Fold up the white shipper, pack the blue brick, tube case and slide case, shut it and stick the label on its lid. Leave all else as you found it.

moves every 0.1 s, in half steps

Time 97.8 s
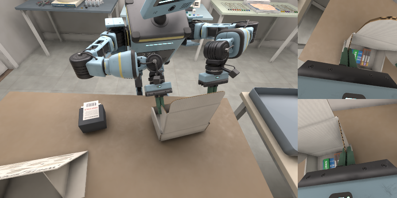C550 R521626335514567427402501481002e434594376 L575618347514589456405499469002e625574423

R505518519473528493500 L485520529467476492500
R496524524462512490500 L491528536458492491500
R491530527456502489500 L494534539453500488500
R490532525454498492500e496534501 L495538536453504486500e520514511
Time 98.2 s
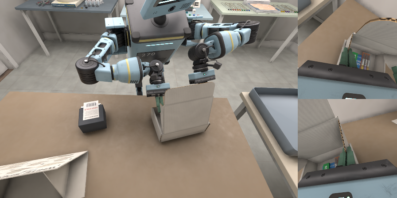C550 R520631340514540409401505487002e437601375 L573623355522570432406496465002e628575425

R489532522455494494500e496532501 L497540536456508485500e513520503
R489532520455490496500e497538503 L499542534458510482500e506530492
R488530516458490499500e495536504 L502540529462510483500e501534489
R490526509463490502500e495528504 L502534522471510483500
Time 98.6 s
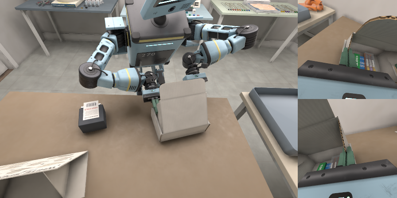C550 R518639344522508403403502478002e436609376 L572631361523542412403498474002e630580425

R493516506478494502500e499516502 L502520514483508490500
hold
hold
hold
hold
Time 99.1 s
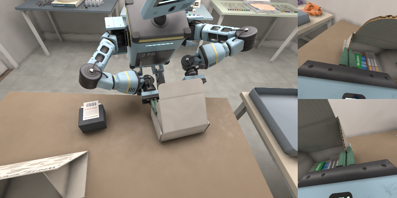C550 R518640345524502403403500476002e435610376 L572633362522537410403500476002e630583424

L501502502502498499518
hold
R499498498 L500502500
hold
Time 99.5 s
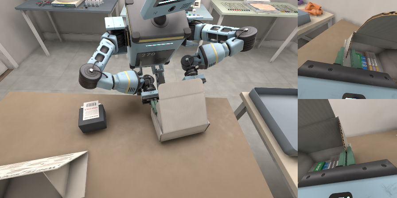C550 R518640345524503403403500476002e435610376 L572633362523538410403500476020e630583424

L499498504501500502500
L493490527509500504500
L492478548519500503500
L511468549529504500500
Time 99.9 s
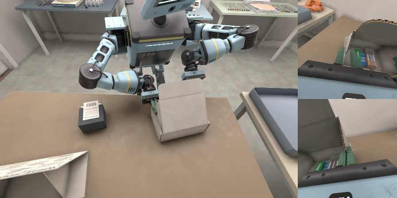C550 R518640345524503403403500476002e435610376 L571631367522544413403500476020e631580426

L538464541534508497500e548452570
L565464532534514489500e563458593
L581464522530520481500e574490602
L570464506529530476500e556506584
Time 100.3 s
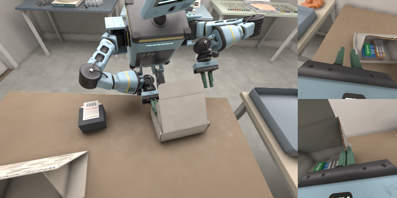C550 R518640345524503403403500476002e435610376 L586622375518564425402516490020e644574444

L553458490531538471500
L535452470532546466500
L524446452531550462500
L515444440533552462500e473476468
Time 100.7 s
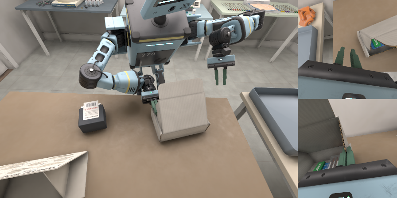C550 R518640345524503403403500476002e435610376 L592613369512575436410535524020e647570451

L503448437533554462500e466494445
L483458438534556466500e451496428
L462466438533558468500
L438476440530554473500
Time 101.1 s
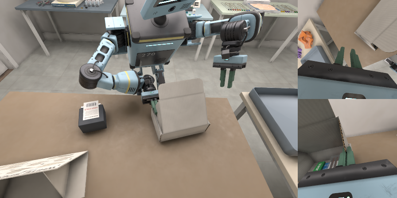C550 R518640345524503403403500476002e435610376 L588602354509588454444542571020e636567437

L421484445530550479506
L413494453527542486500
L406500459524536489515e395492433
L402504469519524495500e393494444
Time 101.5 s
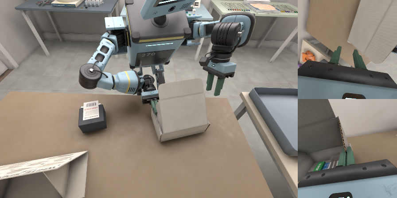C550 R518640345524503403403500476002e435610376 L568601344507595471472530591038e614565421

L398506476518514497518e391504451
L402514490519506501500e397512458
L405520503522502504525e404514468
L426526524527500507500
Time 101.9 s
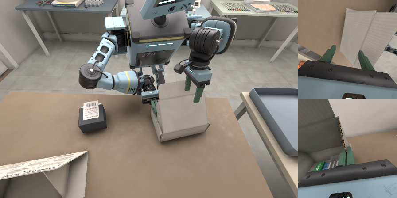C550 R518640345524503403403500476002e435610376 L547605343504599487476514596076e591567411

L451534547534500509500
R500500500498500499500 L474542549525500508500
L488548539509500504493
L493552529493500498500
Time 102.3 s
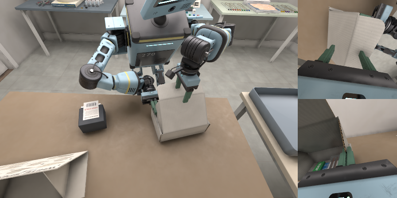C550 R518640345524501403403500476002e435611376 L542612351500600501476499597076e590572409

R502496499 L495556520482500495479e546504508
L499556504473500493500
L506550490464500491477
L504544484464500491500
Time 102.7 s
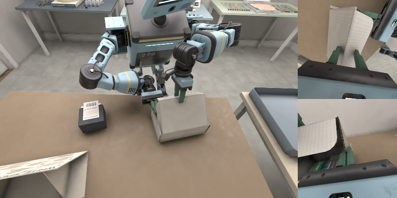C550 R517640344523502403403499477002e436611376 L541622353505598479477522595037e599572411

L505536480467500492500
L505536486480500495500
R502494501 L504528491
hold
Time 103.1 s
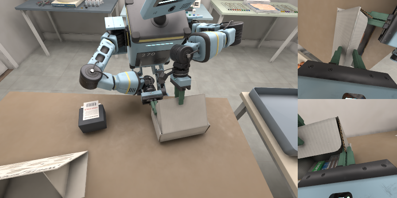C550 R517641344523502403403499477002e436611376 L541625351509594466477535591035e601571412

hold
R502494501499498498514
hold
hold
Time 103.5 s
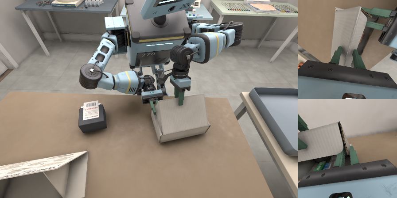C550 R518639345524501403403500476016e436611376 L541626351508594467477534591035e601572412

hold
L503508497500500500500
R497502511502500501500
R492502531504500501500
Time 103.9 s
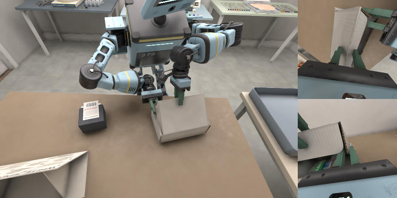C550 R517640347524502403403500476016e436611376 L541626351508594467477534591035e601572412

R487500545507500502500
R482500548511500503500e494498502
R466498526518500503500e467484507 L502514499493500498500
R445496494522500506500e429468520 L500524506482500497500e508492506
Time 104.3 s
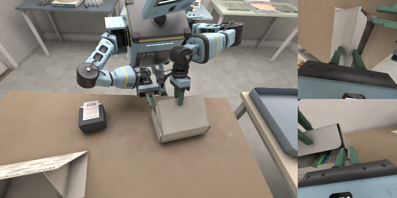C550 R511639354524513404403500476016e432610377 L541628352509593463478538590035e601572412

R435490466529500507500e403450531 L499532511474500495500
R439482452533500508500 L499532513471500491500
R451478449536500509500 L499534513471500491500
R467476455536500509500 L499534511471500491500
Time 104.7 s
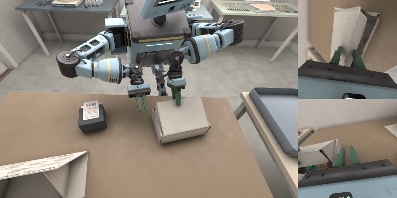C550 R499635344522538410403500476016e413599384 L541634355514582444480558579035e603570413

R479476462538500508500 L499536511469500492500
R488478472536500509500e489452511 L498534509471500493513e492506494
R496484485526500505500 L499526511496500499500e493506496
R501494496 L497510513531500506524e509502502
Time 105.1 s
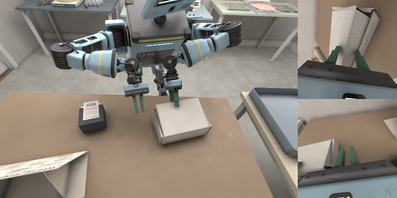C550 R497631339520557420403500476016e409590387 L540640357516575436482566573055e600572412

R500500500502500501500 L497500513551500511500e513504503
R500502500 L496496516554500514514
L495498518554500514500
L495496518554500514500
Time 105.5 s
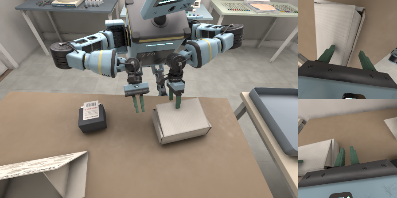C550 R497631339520557420403500476016e409590387 L540640360509594466477535591076e603574411

L494506516540500510500
L497522511
L498532509504500501500
L498534507502500501500
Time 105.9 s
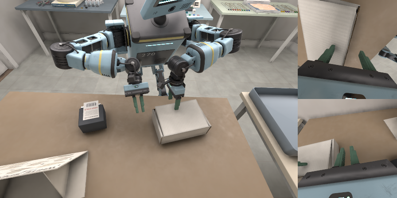C550 R497631339520557420403500476016e409590387 L539644363504599483476517596076e603579410

L499534504504500501500e499514496
L499532504506500500500e497510497
L499522502504500501500e497510497
hold
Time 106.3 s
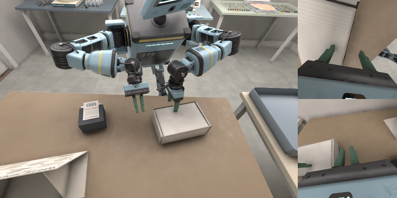C550 R497631339520557420403500476016e409590387 L539648363504599486476515596076e602581409

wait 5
R499502498
hold
R499500498
hold
hold
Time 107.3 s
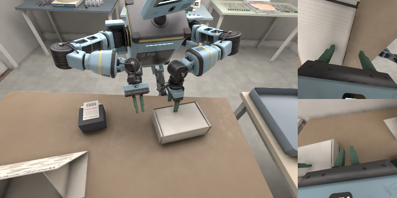C550 R497631339520557420403500476016e409590387 L539648363504599485476515596075e602581409

L500486500502502501493
L500464500502500501485
L499448498
L500450500
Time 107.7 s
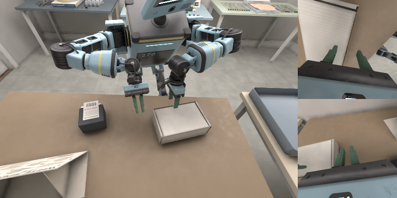C550 R497631339520557420403500476016e409590387 L539641363503599486476514596060e603579410

L500468500
L500488500
hold
hold
hold
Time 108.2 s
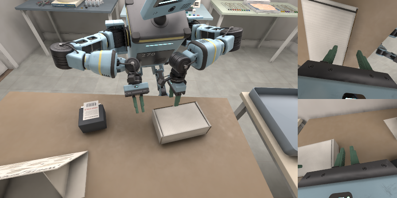C550 R497631339520557420403500476016e409590387 L539638363503599487476514596060e602577410

B500504495
B500511486
B500518475
B499525467
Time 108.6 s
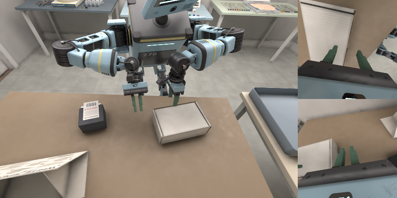C550 R495631341517557420402500480016e409590392 L537638363503599486479514597060e603577408

B499530461
B500532458
B500532457
B500531459
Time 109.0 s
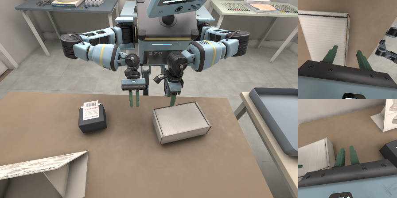C550 R489631348505557418400500493016e411590409 L535638364501599486493514599060e605577400

B500527463
B500522470
B499516478
B499509488
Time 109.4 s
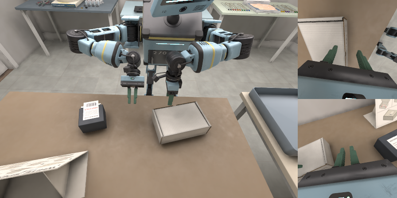C550 R486631352498557418400500502016e413590421 L533638365499599486501514599060e606577394

hold
hold
hold
hold
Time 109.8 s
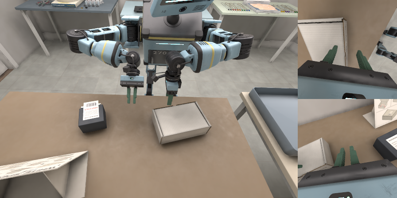C550 R486631352498557418400500502016e414590422 L532638365499599486502514599060e606577394

hold
R472502512497486518500 L527498486502496501491
R444502522492472538503 L556496470505492503477
R426502526488466547500 L578494458508488506500
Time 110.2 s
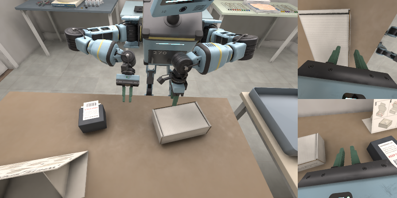C550 R478632355500554416402482489019e408591428 L540637361498599489497511599038e611578394

R421504528487462551500 L589492453510484506481e567506511
R417504523488460553500 L594492449510484506500
R414504519488460555503 L596490449510484506486
R415506523488460555500 L598492448510484506500
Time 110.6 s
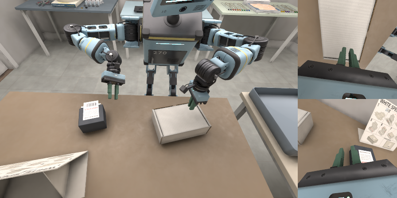C550 R460633360505547412424444466022e396596452 L561635350494600496485503599010e625581396

R419506530488460555500 L596492449510486506489e543508513
R426504539490462553500 L583494456507488504500
R429502544489462551500 L570492462505488505500
R430504540488462549500e503520609 L543496476505492503500
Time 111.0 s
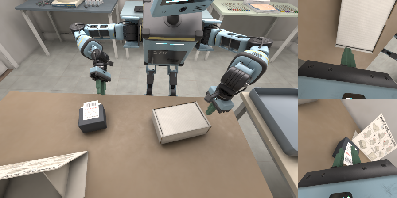C550 R445633368513543411458421455022e392604479 L577634341491600500477497597000e633583398

R430506532488464549503e507494587 L518500491
R435506526490468546504e510474566 Le498498501
R444504524492474538500e509470549
R453504519494476533500e508468537
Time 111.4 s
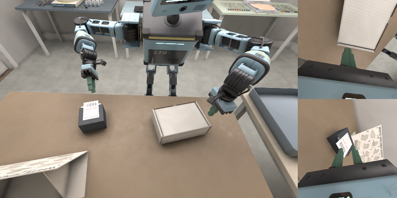C550 R430634374521542412499410457026e394601495 L579634340491600501476496597000e633583399

R462500514493480527500e507468525
R479502508496490516500e503476512
Re501490502
hold
